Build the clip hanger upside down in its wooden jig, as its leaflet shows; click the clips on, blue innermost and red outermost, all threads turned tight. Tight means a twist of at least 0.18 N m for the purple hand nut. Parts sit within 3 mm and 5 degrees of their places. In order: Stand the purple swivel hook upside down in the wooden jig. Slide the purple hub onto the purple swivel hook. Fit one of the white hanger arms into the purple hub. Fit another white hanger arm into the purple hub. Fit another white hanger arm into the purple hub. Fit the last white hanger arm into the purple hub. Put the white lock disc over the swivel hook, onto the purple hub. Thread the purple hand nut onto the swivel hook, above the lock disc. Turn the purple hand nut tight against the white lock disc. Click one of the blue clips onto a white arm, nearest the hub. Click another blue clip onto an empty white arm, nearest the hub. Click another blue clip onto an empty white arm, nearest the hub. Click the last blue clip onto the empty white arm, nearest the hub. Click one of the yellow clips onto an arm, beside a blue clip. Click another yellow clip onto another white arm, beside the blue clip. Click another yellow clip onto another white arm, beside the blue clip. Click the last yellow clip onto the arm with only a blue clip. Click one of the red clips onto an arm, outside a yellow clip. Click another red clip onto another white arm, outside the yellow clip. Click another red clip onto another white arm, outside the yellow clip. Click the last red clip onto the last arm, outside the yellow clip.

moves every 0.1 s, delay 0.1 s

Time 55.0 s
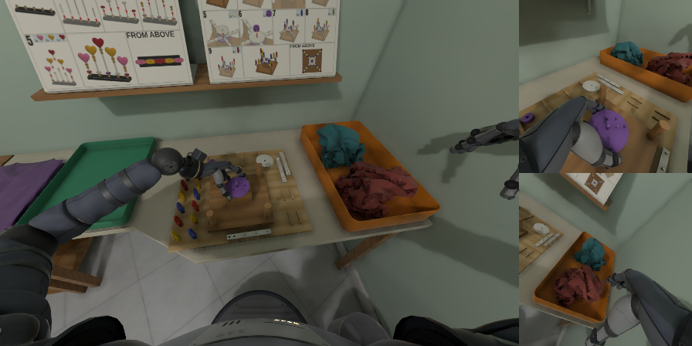C549 R610566306500600500499500600096t515488623i521606624m504606625r487607622l472604602e638570229 L480621334554578469460492409077t514499625i524400626m505413625r490457556l478458551e383592274 E500549

Lt500511499i500496499m501482500r500504504l500501504
Li500496499r500501505l500501503
Lt501505499r500501503l501502503
Lr500499504l501502503
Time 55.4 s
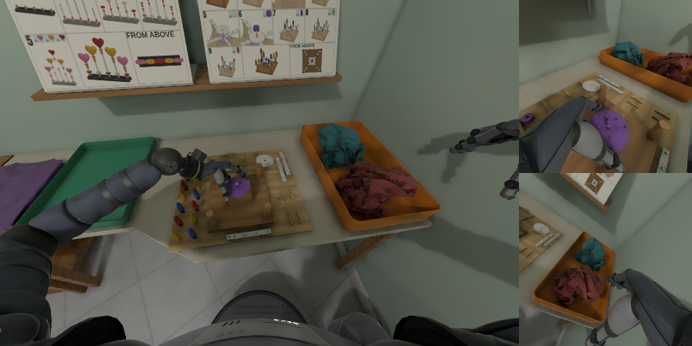C549 R610566306500600500499500600096t515488623i521606624m504606625r487607622l472604602e638570229 L480621334554578469460491409096t514510624i524395625m506395625r490459560l478460555e383592274 E500549

Ll501501503
Lr500500503
Ll500500502
Lr500500502
Lr500501502
hold
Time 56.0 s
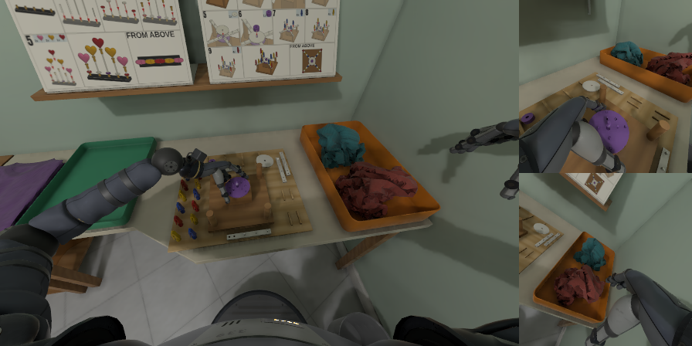C549 R610566306500600500499500600096t515488623i521606624m504606625r487607622l472604602e638570229 L480621334554578469460492409096t515511623i524396625m506395625r490459565l478461559e383592274 E500549

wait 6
L500495500e498495502
L500486500
L500479500
L500476500
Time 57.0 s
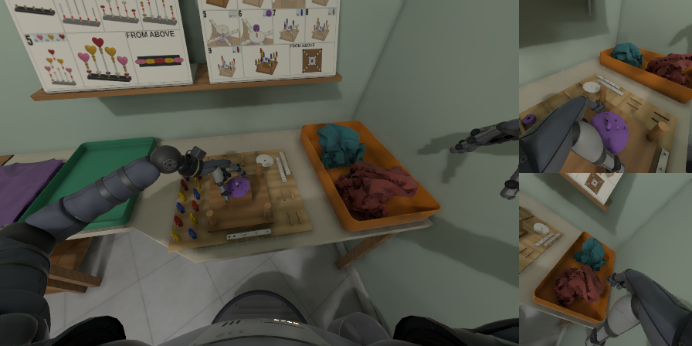C549 R610566306500600500499500600096t515488623i521606624m504606625r487607622l472604602e638570229 L480618334554578469460492409096t515511623i524396625m506395625r490460566l479461559e383590275 E500549

L500482500
L500491500
hold
hold
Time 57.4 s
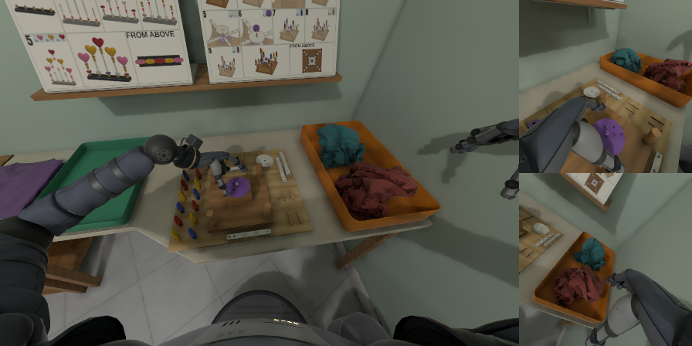C549 R610566306500600500499500600096t515488623i521606624m504606625r487607622l472604602e638570229 L480611334554578469460492409096t515511623i524396625m506395625r490460566l479461559e382587277 E500549

hold
Lm500501500
Li497499500m499515500
Lt500501500i494499499m498546485
Li493499499m499554465
Li495499499m501540454
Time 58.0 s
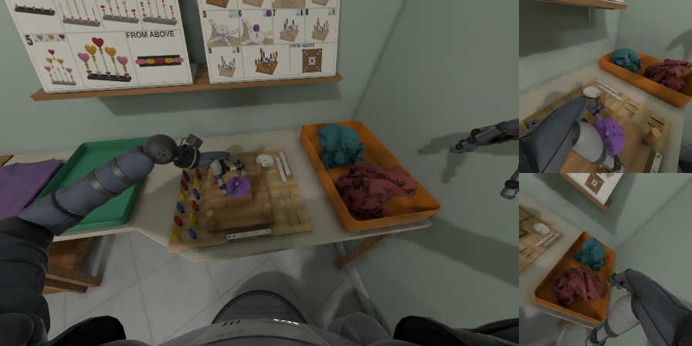C549 R610566306500600500499500600096t515488623i521606624m504606625r487607622l472604602e638570229 L480611334554578469460492409085t515512623i519395624m504429617r490460566l479461559e382587277 E500549

Lm502516466
hold
Li499500500m500501495
hold
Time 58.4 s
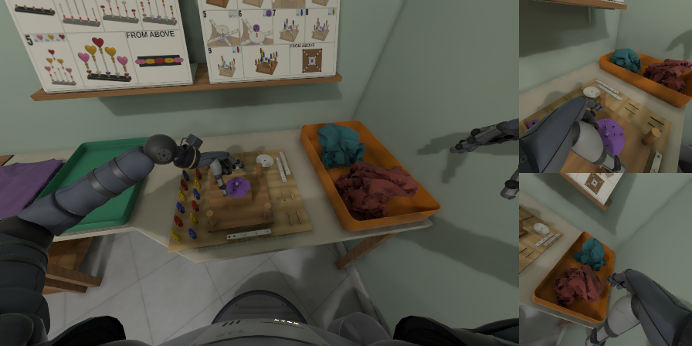C549 R610566306500600500499500600096t515488623i521606624m504606625r487607622l472604602e638570229 L480611334554578469460492409072t515512623i516394624m506456576r490460566l479461559e382587277 E500549

hold
L495500511505507503500t500493501i500508502
L491501524510516507500t500485501i500517500
L487502536515523510500t500485499i500516497
L485502542518527512500t500488494i500512490
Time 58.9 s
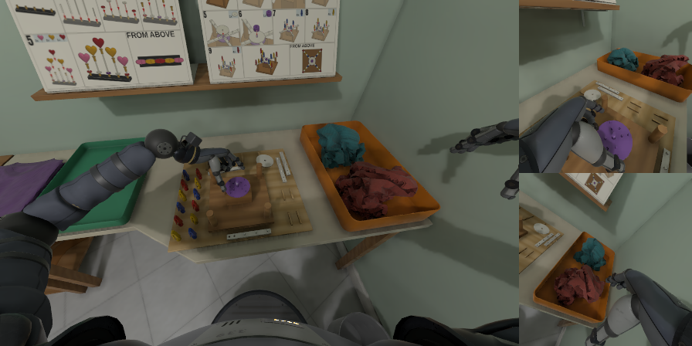C549 R610566306500600500499500600096t515488623i521606624m504606625r487607622l472604602e638570229 L477611339546583469450496414059t515504624i515404625m506456575r490460566l479461559e384587280 E500549

L483502543520529513500t500489488i501511484
L483503542520530513500t501490484i500504492
L483505542520530513500t500496491i501504493
L484509540519528513500t499499498i499500500
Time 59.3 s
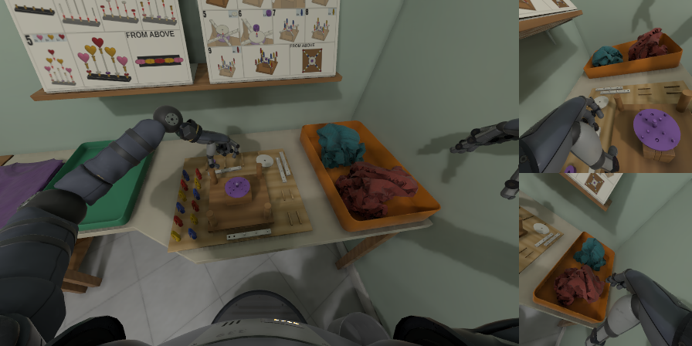C549 R610566306500600500499500600096t515488623i521606624m504606625r487607622l472604602e638570229 L469613358518596480418504442034t516487613i516420611m506456575r490460566l479461559e395584292 E500549

L487526530515521510500t499497500i500505498m500500498r500500499l500499499
L491543518510513506500t500498497i500501498m500500499r499500500l500499500
L495546508505506503500t500496500i501504499m500500499r500500499e508513499
L498537502t500492499i501508497m500500497r500500497l501500498
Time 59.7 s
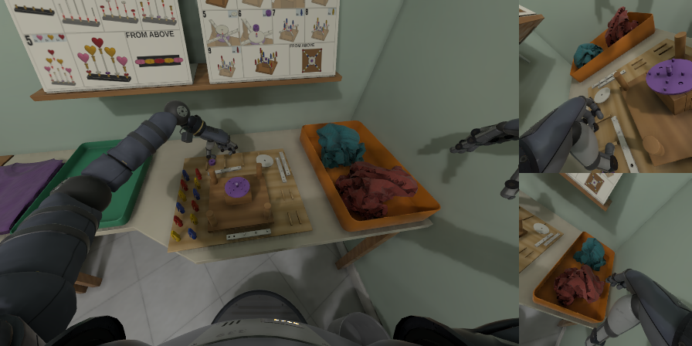C549 R609566306500600500499500600096t515488623i521606624m504606625r487607622l472604602e638570229 L463624372501600498404500472029t516484609i516424609m506456573r490460566l478461559e404584299 E500549

L500520500t500500499i500499499m500500501r500500501l501500501
L501507499r500500501
L500500500i499494501r500500502
hold
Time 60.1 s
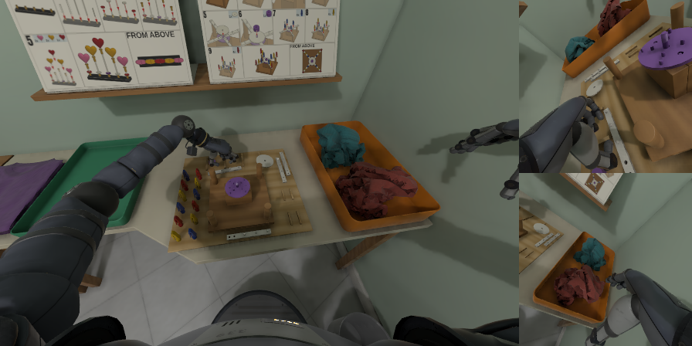C549 R610566306500600500499500600096t515488623i521606624m504606625r487607622l472604602e638570229 L463634372500600500404500473026t516482607i516424607m506456574r490460566l479461559e405587298 E500549

L500501500
L500508500
L500516500501500500500
L500520500
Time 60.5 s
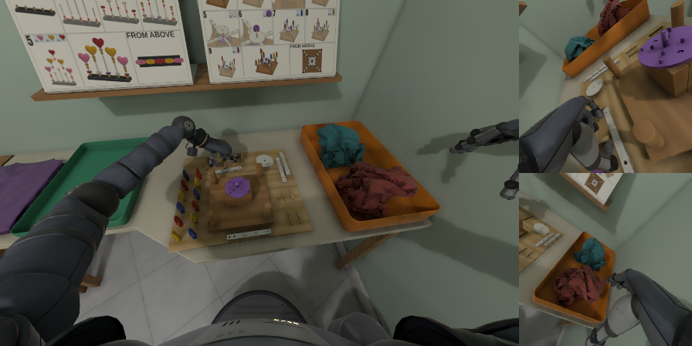C549 R610566306500600500499500600096t515488623i521606624m504606625r487607622l472604602e638570229 L463635372500600500404500473029t516483607i516422608m506456574r490460566l479461560e406588298 E500549

L499519500
L499511500
L500504500
Lt500501500
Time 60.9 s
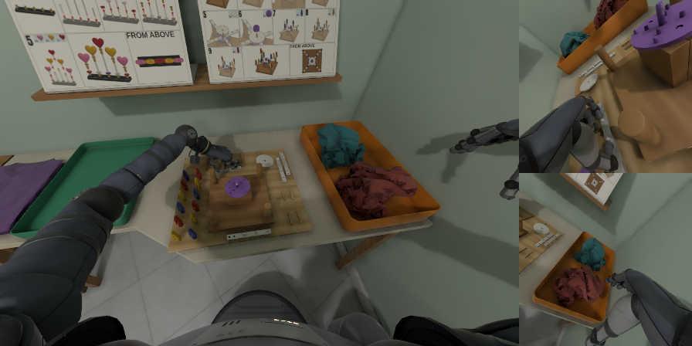C549 R610566306500600500499500600096t515488623i521606624m504606625r487607622l472604602e638570229 L462643372500600500404500473029t516483607i516422608m506456574r490460566l479461560e407591297 E500549

hold
Lt501495499i500504500
Li501505500
hold
Lt500501500i500501500
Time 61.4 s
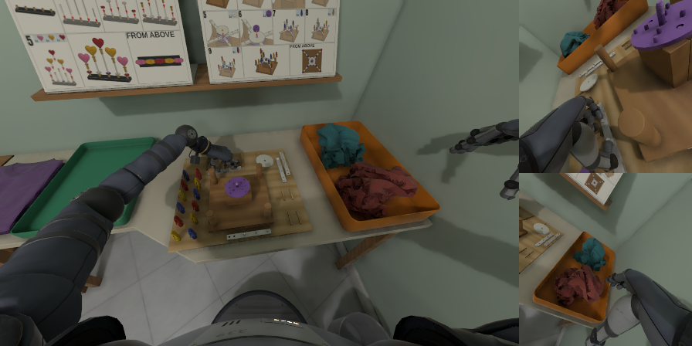C549 R610566306500600500499500600096t515488623i521606624m504606625r487607622l472604602e638570229 L462643372500600501404500473025t516481606i516425607m506456574r490460566l479461560e407591297 E500549

Lt500498500i500502500m500500499r500500499l500500499
Lt500495499i500505498m500500497r500500497l500500497
L500499500t501494499i501506499
L500494500m500500497r500500497l501500497
L500488500t501494499i501506499m500500497r500500497l501499498
L500481500m500500497r500500497l501499498
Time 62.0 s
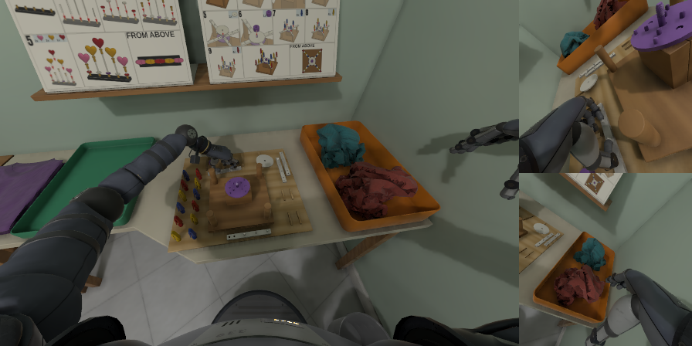C549 R610566306500600500499500600096t515488623i521606624m504606625r487607622l472604602e638570229 L462642372500600500404500473024t516480606i517426607m506456572r490460564l479461557e407591297 E500549

L500474500t500493498i501506498m500500497r500500497l500500498
L500461499
L504451497500498500500m501500497r500499497l500500498e491480504
L515453490500490500500e488482501
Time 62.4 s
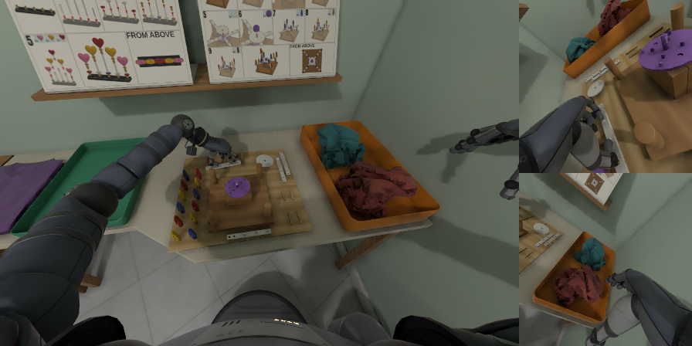C549 R610566306500600500499500600096t515488623i521606624m504606625r487607622l472604602e638570228 L463630372500600501404500473023t517480606i517427608m506456568r490460560l479460554e405586298 E500549

L527461482499482500500m500500497l500499498e488488497
L538474474499476500500m500500497r499499498e493494498
L545485471500472500500
L548490469500471499500
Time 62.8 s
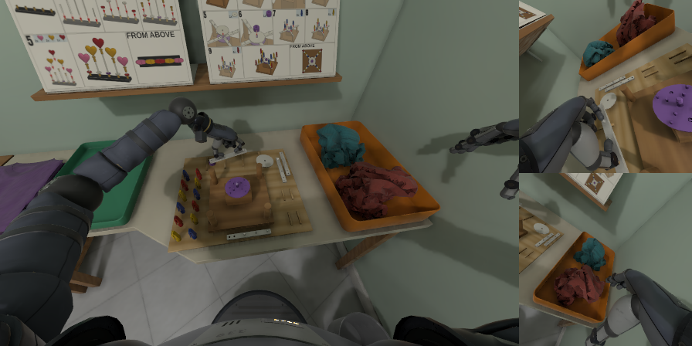C549 R610566306500600500499500600096t515488623i521606624m504606625r487607622l472604602e638570229 L473613365499600500413499451023t517480606i517427608m506456564r490459557l478459552e400581298 E500549

L545492470500472499500m500499499r500498499l500499499
L533503478500479499500
L519513488500488499500
L507512495499495499500
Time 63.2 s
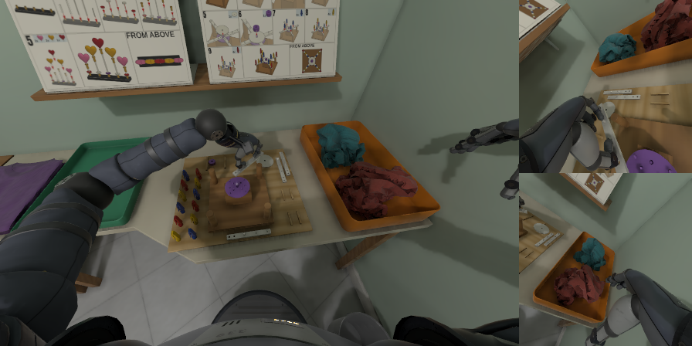C549 R609566306500600500499500600096t515488623i521606624m504606625r487607622l472604602e637570229 L491611354499600501438500422024t517480606i517427608m507455562r490457556l478458551e405582300 E500549

L501504499499498500500
hold
hold
L500500500
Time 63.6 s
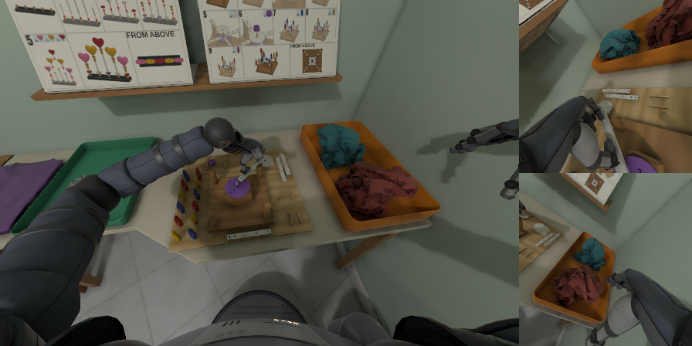C549 R610566306500600500499500600096t515488623i521606624m504606625r487607622l472604602e638570229 L494614352500600500442500419024t517480606i517427608m507455562r490457556l478458551e408584300 E500549

L499502500
L499505500501501499500
L499506500
L499506500
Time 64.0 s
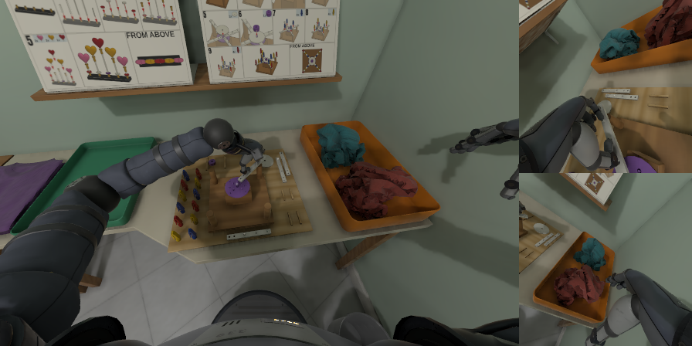C549 R610566306500600500499500600096t515488623i521606624m504606625r487607622l472604602e638570229 L493615352500600501441501419024t517480606i517427608m507455562r490457556l478458551e407585300 E500549

L499505501
L500505500
L500504500
L500504500
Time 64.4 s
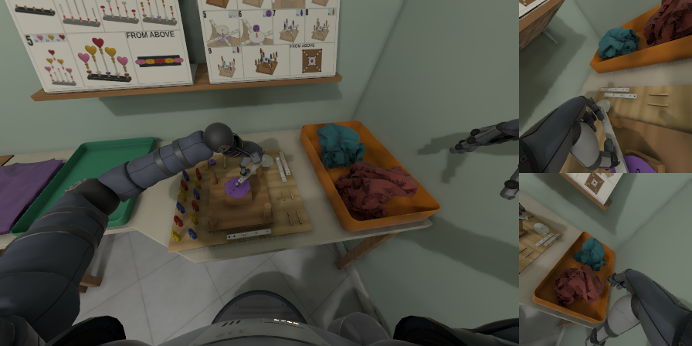C549 R610566306500600500499500600096t515488623i521606624m504606625r487607622l472604602e638570229 L493617352500600501441501419024t517480606i517427608m507455562r490457556l478458551e407586299 E500549

L500505500
hold
hold
L499502500t500496499i500504499
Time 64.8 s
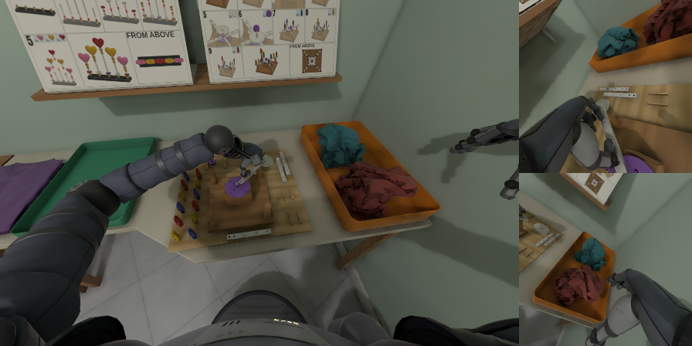C549 R610566306500600500499500600096t515488623i521606624m504606625r487607622l472604602e638570229 L493619352501600501441501419024t516480606i517427607m507455562r490457556l478458551e407587299 E500549

Lt500499500i500501500
Lt500501500i500499500
Lt499503500i500498500
Lt498504501i500496500
hold
Lt501502500m500500501
Lt500501500m500501503r500501502l500501501
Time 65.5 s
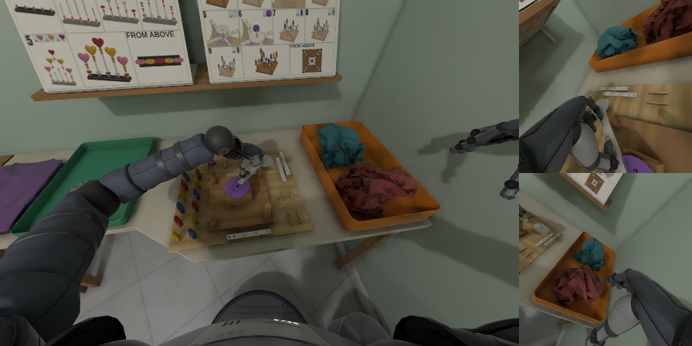C549 R610566306500600500499500600096t515488623i521606624m504606625r487607622l472604602e638570229 L493619352500600501441501419029t515483607i516423607m507455562r490457556l478458551e407587299 E500549

Lt500501500
Lt500501500l500500501
L500497500t501500500r500500501l501500501
L500489500
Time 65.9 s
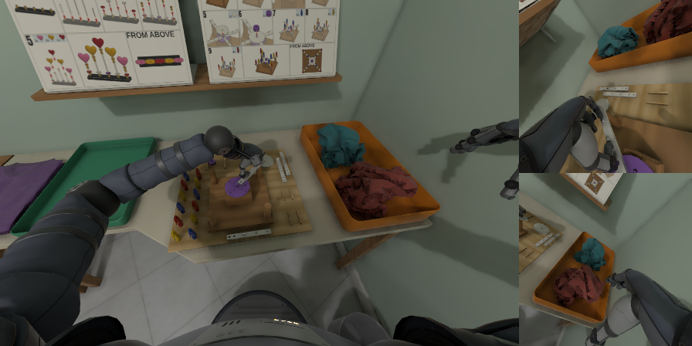C549 R610566306500600500499500600096t515488623i521606624m504606625r487607622l472604602e638570229 L493619352500600501441501419030t515484607i516422607m507456565r490458558l478459552e407587299 E500549

L500483495500502500500m500500503r500500502l500500501
L500485480500509500500m500500506r500500503l500501502
L499492466500516500500m500500506r500500504l501503504
L498500454500520500500m500500505l501502504e480498488
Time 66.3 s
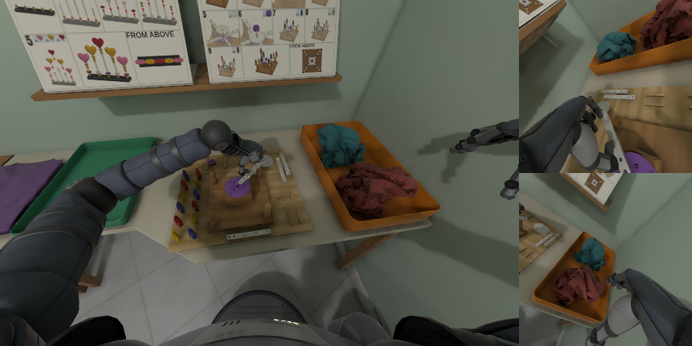C549 R610566306500600500499500600096t515488623i521606624m504606625r487607622l472604602e638570228 L493614349500600501436501423030t516484607i516422607m507456568r490458560l478459553e405585299 E500549

L498505448500523500500m500500503l500500502
L498508446499525500500m500500502r500500502l500500502
L499509445499525500500
L499508445499525500500
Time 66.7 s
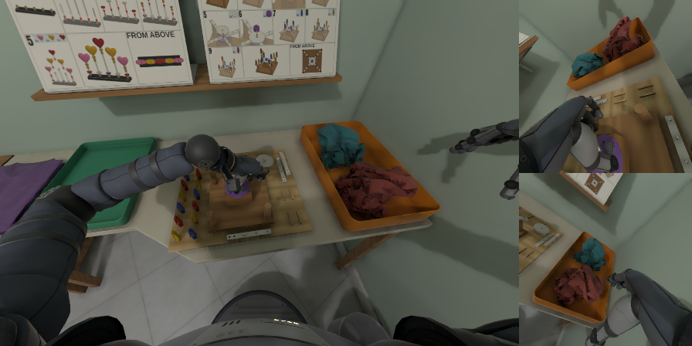C549 R610566306500600500499500600096t515488623i521606624m504606625r487607622l472604602e638570229 L493615330501600502417501444030t516484607i516422607m507456573r490458563l478461557e396585293 E500549

L499512449499523501500r500501501l500500502
L499525459499519501500
L499535472499513500500r500501501
L499536487499506500500r500501501
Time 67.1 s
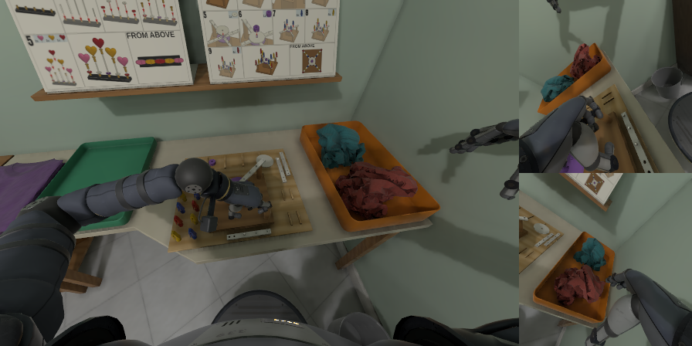C549 R610566306500600500499500600096t515488623i521606624m504606625r487607622l472604602e638570229 L492622306500600501402500479030t516484607i516422607m507456574r490459565l478461559e392588287 E500549

L500530496
L500516499
L500504500
L500500500
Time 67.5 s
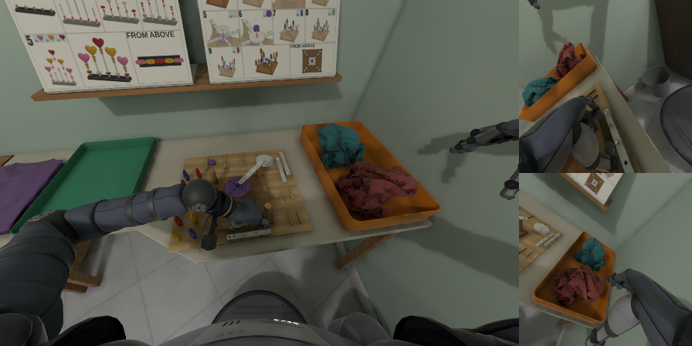C549 R610566306500600500499500600096t515488623i521606624m504606625r487607622l472604602e638570229 L492634302500600500401500484030t516484607i516422607m507456574r490460566l478461560e391593283 E500549

hold
L500503500
L500510500
L500517501500501499500
L499520501
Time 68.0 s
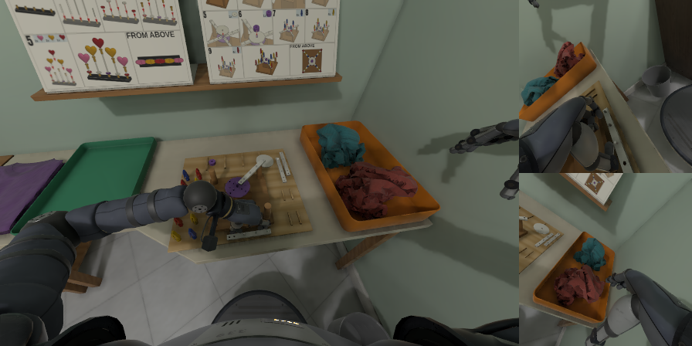C549 R610566306500600500499500600096t515488623i521606624m504606625r487607622l472604602e638570229 L492636302500600500401500484030t516484607i516422607m507456574r490460566l478461560e391594282 E500549

L499518500
L500510500
hold
hold
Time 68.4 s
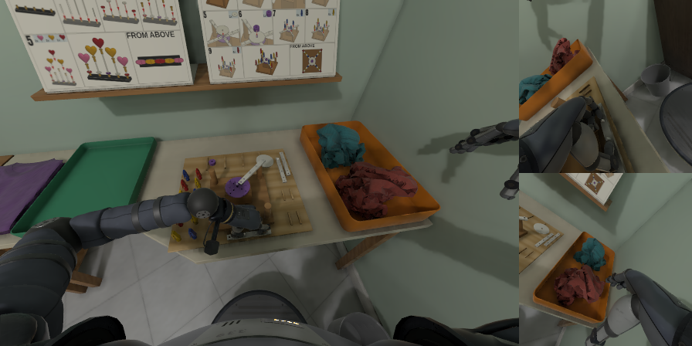C549 R610566306500600500499500600096t515488623i521606624m504606625r487607622l472604602e638570229 L492643303501600500401501485030t516484607i516422607m507456574r490460566l478461560e391596280 E500549

Lt500498500i500502500
Lt501495499i500505500
hold
Lt501495500i500499500
Lt500499500i500501500
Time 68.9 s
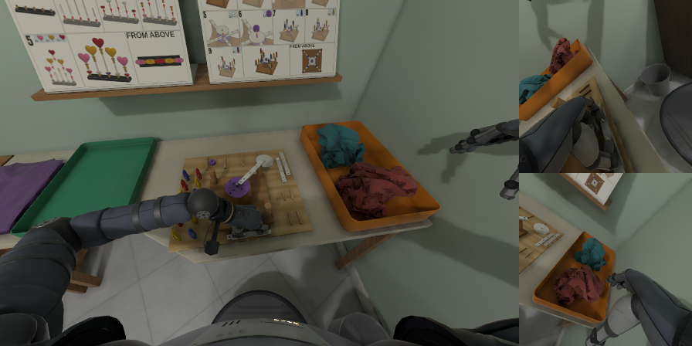C549 R610566306500600500499500600096t515488623i521606624m504606625r487607622l472604602e638570229 L492643303501600500401501485025t517481606i516425607m507456574r490460566l478461560e391597280 E500549

Lt499497499i500504499m500500498r500500498l501499498
Lt500496499i501508498m500500497r500500497
L500496500m500500497r500500497l501499497
L500490500t500494499m500500497r500500497
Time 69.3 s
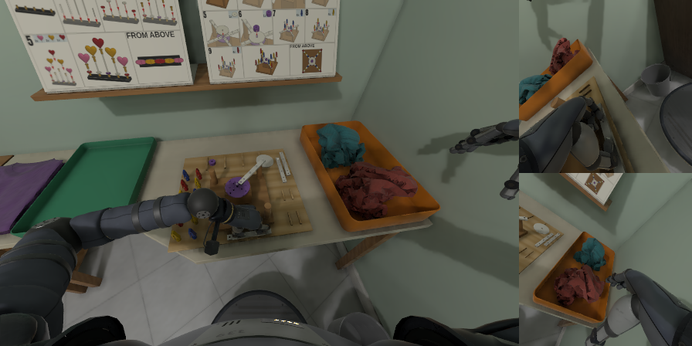C549 R610566306500600500499500600096t515488623i521606624m504606625r487607622l472604602e638570229 L492643303501600500401501485024t516480606i516426607m507456572r490460564l479461558e391597280 E500549

L500486500m500500497r500500497l501500498
L500486499m500500497r500500497l500500498
L500480500m500500497r500500497l500500498
L500471501
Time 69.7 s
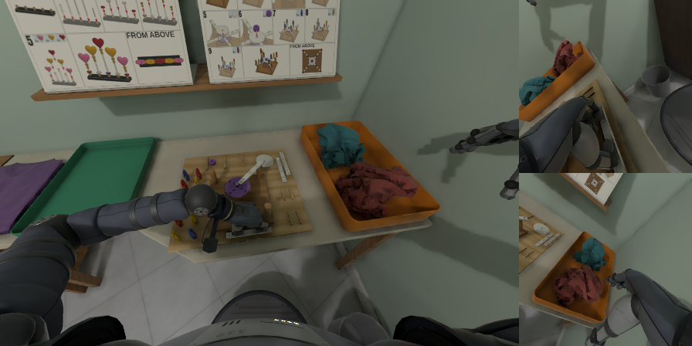C549 R610566306500600500499500600096t515488623i521606624m504606625r487607622l472604602e638570229 L492638302501600500401501485024t516480607i517426607m507456568r490460560l479460555e391595281 E500549

L502464507500507500500m500500497r500499497l500499498
L505458516500518501500
L508460524500528501500
L511465530500534500500t501494498i501506499m500499498r499499499l500499498
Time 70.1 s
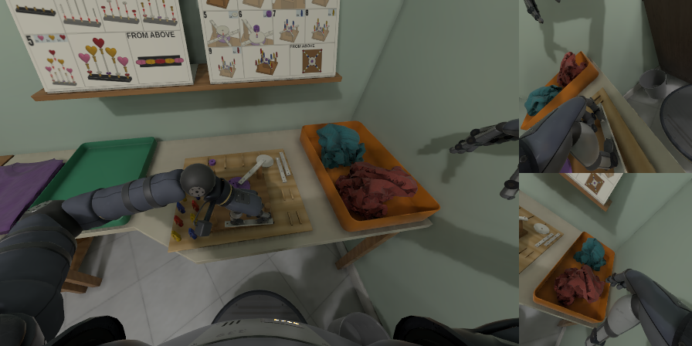C549 R610566306500600500499500600096t515488623i521606624m504606625r487607622l472604602e638570229 L493623306500600500400500497024t516480607i517426607m507456565r490459557l478459553e393588289 E500549

L512469532499537500500
L511472531499537500500
L508491522500527499500r500498499
L504515510500513500500
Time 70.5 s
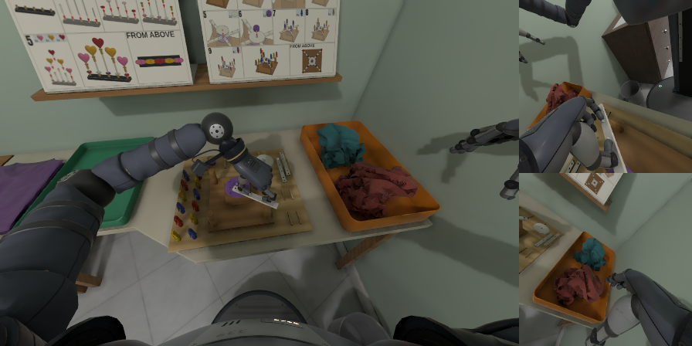C549 R610566306500600500499500600096t515488623i521606624m504606625r487607622l472604602e638570228 L498609319500600500413500549024t517480606i517426608m507455563r490458556l478458551e409579303 E500549

L500521502500504500500
L499510500501501500500
hold
L501500500
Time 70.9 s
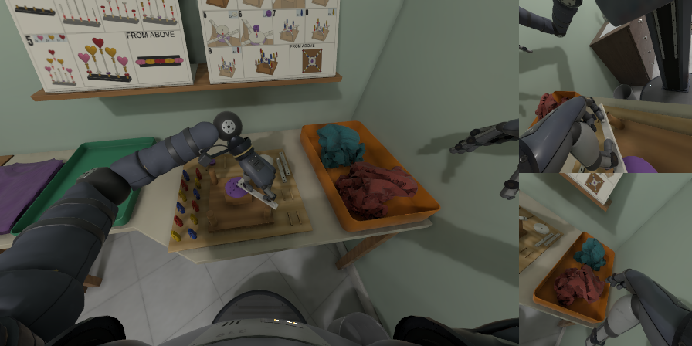C549 R610566306500600500499500600096t515488623i521606624m504606625r487607622l472604602e638570229 L499614322501600500419501559024t517480606i517426608m507455563r490457556l478458551e413582304 E500549

hold
L500502500500500499500
L499504500500500498500
L499505500501500498500
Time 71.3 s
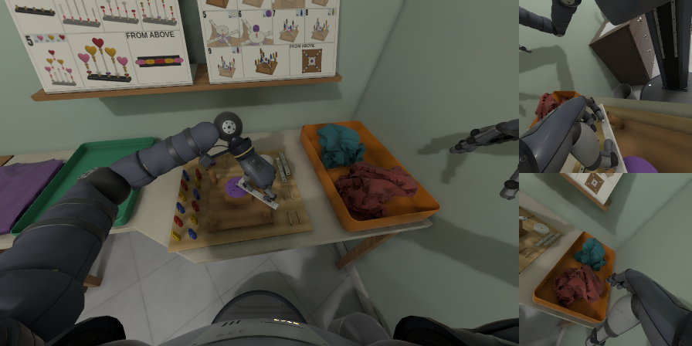C549 R610566306500600500499500600096t515488623i521606624m504606625r487607622l472604602e638570229 L499614322501600500419501559024t517480606i517426608m507455563r490457556l478458551e413582304 E500549

L500505500501500498500
L500506499
L500506499
L500505500
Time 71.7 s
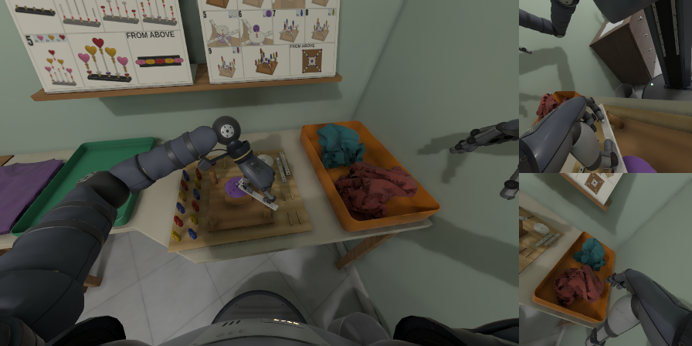C549 R610566306500600500499500600096t515488623i521606624m504606625r487607622l472604602e638570229 L499616322503600501419502559024t517480606i517426608m507455563r490457556l478458551e412584303 E500549

L500505500e499499500
L500505500
L499503500
L499503500
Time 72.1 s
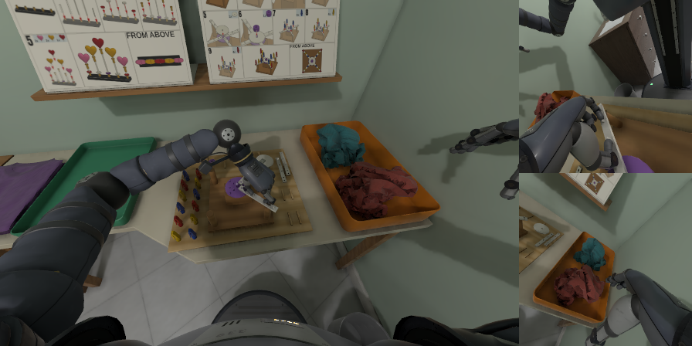C549 R610566306500600500499500600096t515488623i521606624m504606625r487607622l472604602e638570229 L499619322503600501419502559024t517480606i517426607m507455563r490457556l478458551e411584303 E500549

hold
L500500500
hold
hold
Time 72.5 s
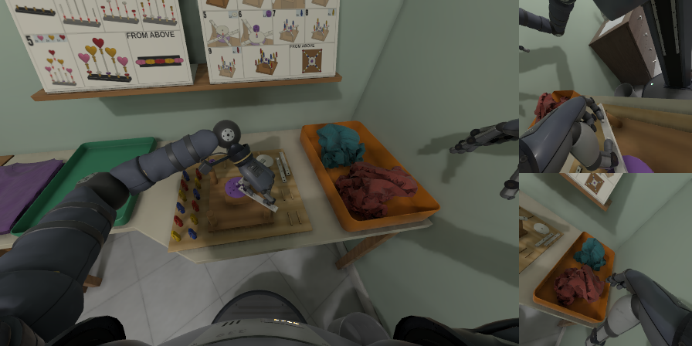C549 R610566306500600500499500600096t515488623i521606624m504606625r487607622l472604602e638570229 L499619322504600501419502559024t517480606i517426607m507455563r490457556l478458551e411584302 E500549

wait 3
Lt500497499i500503499
Lt499500500i500501500
Lt500502500i500499500
Lt499503500i500497500
Lt499503500i500496500
Lt500502500
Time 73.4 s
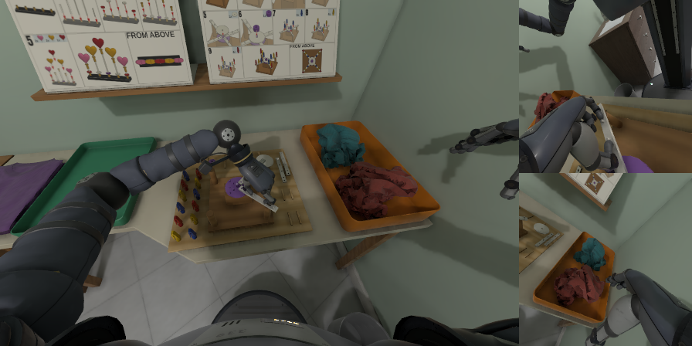C549 R610566306500600500499500600096t515488623i521606624m504606625r487607622l472604602e638570229 L499619322503600501419502559027t516482606i517424607m507455563r490457556l478458551e411584302 E500549

Lt500502500m500501504r500502504l501502502
Lm500501506r500501503l501503503
Lt500501500m500500506r500502507l500502505
Lm500500506l500500504
L500494500r500501504
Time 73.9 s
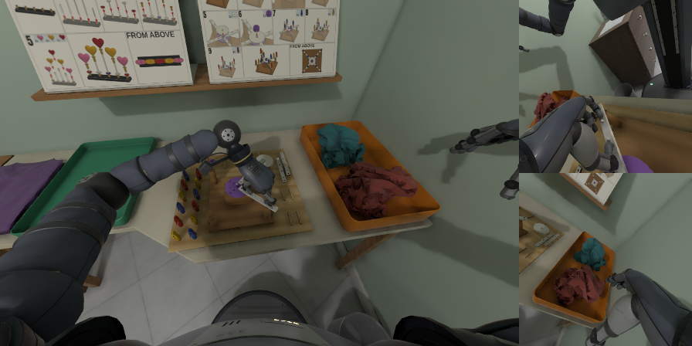C549 R610566306500600500499500600096t515488623i521606624m504606625r487607622l472604602e638570229 L499619322503600501419502559030t516484607i517422607m507456568r490458560l479461554e411584302 E500549

L500485500l501500502
L502483505500495500500i499500500m500500502r500500502
L505488513500484500500l500500502
L508495520499474500500l500500502
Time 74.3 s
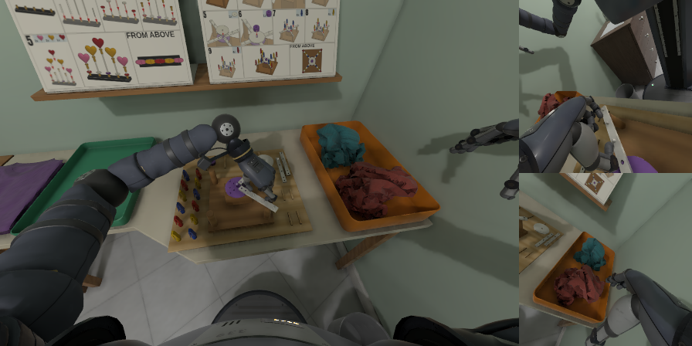C549 R610566306500600500499500600096t515488623i521606624m504606625r487607622l472604602e638570229 L499614323503600501418502557030t516484607i516422607m507456573r490459564l479461558e411582303 E500549

L511501525499468500500r500500501
L512505528500465500500
L512507528500464500500m500500501
L513507528500464500500e502497502
